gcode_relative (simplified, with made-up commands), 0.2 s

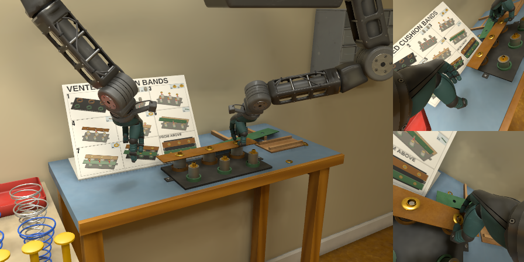R 225 -38 53, 4 -1 -100, 100 -8 4, 20, tips 17 22 106, 17 71 108, 6 43 73, -10 40 65. L 112 332 110, -1 -1 -100, -94 34 0, 51, tips 15 -14 125, 24 -80 125, 7 -80 125, -10 -40 66. Base. Camera -888 511 500, 89 -32 -31, -34 -94 0

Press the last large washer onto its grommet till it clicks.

T1 G91 G1 X0.1 Y-1.0 Z3.5
T1 M100 (middle) 0.0 -0.1 1.3
T1 M100 (ring) 0.0 0.0 1.0
T2 G91 G1 X0.0 Y0.0 Z0.0 A0.0 B0.0 C0.0 S51.0
